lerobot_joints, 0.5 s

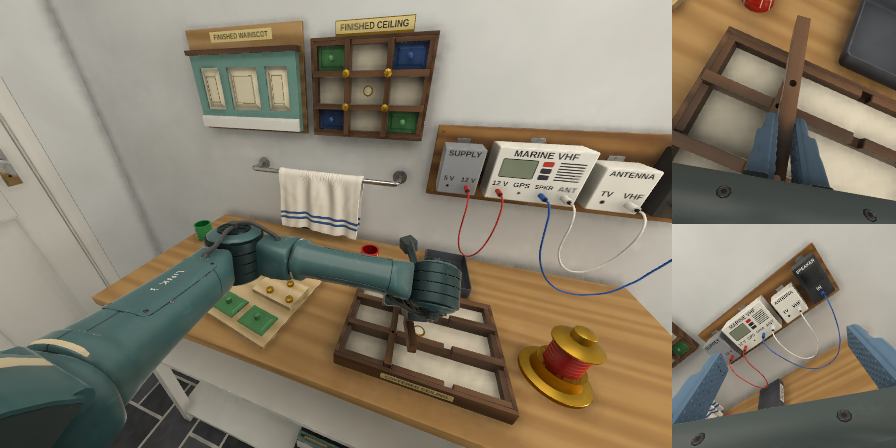R joints -17 53 76 138 -101 68 35, 345 -437 408, 100 4 -7, 1 -92 -40, 110. L joints 80 15 -89 102 -139 97 98, 512 22 105, 61 15 -78, 23 -97 0, 13. Torso joints 297. Base. Head 21 30. Camera 114 32 501, 81 31 -50, 35 -94 0
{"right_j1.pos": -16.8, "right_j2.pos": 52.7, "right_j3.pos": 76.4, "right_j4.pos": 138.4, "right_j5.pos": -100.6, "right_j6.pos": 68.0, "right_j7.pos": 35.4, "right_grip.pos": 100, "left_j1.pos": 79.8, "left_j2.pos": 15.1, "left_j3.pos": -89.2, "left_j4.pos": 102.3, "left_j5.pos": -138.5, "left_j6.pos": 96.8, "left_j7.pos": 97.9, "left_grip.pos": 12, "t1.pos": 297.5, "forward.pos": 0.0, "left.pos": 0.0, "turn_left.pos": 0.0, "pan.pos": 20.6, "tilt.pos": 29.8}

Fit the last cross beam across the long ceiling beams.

{"right_j1.pos": -16.8, "right_j2.pos": 52.7, "right_j3.pos": 76.4, "right_j4.pos": 138.4, "right_j5.pos": -100.6, "right_j6.pos": 68.0, "right_j7.pos": 35.4, "right_grip.pos": 100, "left_j1.pos": 77.7, "left_j2.pos": 2.8, "left_j3.pos": -91.7, "left_j4.pos": 91.6, "left_j5.pos": -141.5, "left_j6.pos": 88.6, "left_j7.pos": 91.8, "left_grip.pos": 0, "t1.pos": 297.5, "forward.pos": 0.1, "left.pos": 0.0, "turn_left.pos": 0.0, "pan.pos": 20.5, "tilt.pos": 29.8}
